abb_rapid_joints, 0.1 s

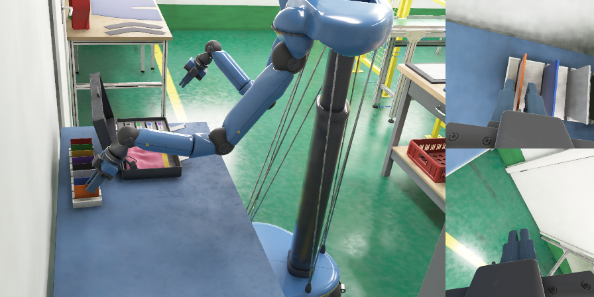R joints 22 4 123 12 -94 -107, 522 -340 140, 57 0 -82, 82 0 57, 4. L joints 20 28 75 -2 -68 3, 684 447 67, 53 22 -82, 39 -92 0, 19. Torso joints 657. Base. Camera 138 1868 1102, 7 -86 -50, -99 -12 8
T_ROB_R: MoveAbsJ [21.8,4.0,123.0,12.4,-94.0,-107.3], vmax, fine, tool0;
T_ROB_R: g_MoveTo 4.4;
T_ROB_L: MoveAbsJ [20.4,27.7,75.0,-1.6,-67.9,2.8], vmax, fine, tool0;
T_ROB_L: g_MoveTo 19.1;
Set_torso [656.9];
Set_base [0.0,0.0,0.0];

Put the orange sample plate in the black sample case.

T_ROB_R: g_MoveTo 7.2;
T_ROB_L: MoveAbsJ [20.4,28.6,72.0,-1.6,-65.6,2.8], vmax, fine, tool0;
Set_base [-0.2,0.0,0.0];
